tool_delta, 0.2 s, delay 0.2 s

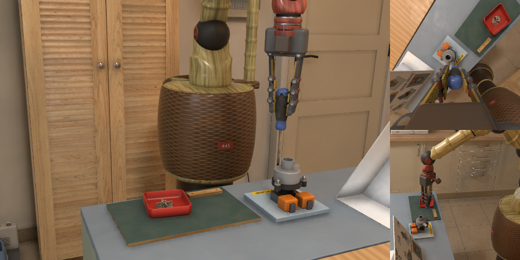R 212 199 1002, 0 100 0, -91 0 41, 30. Base. Camera 445, 0 26 97, 100 -2 0

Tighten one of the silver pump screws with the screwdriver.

R499497500500500390491 B500500500
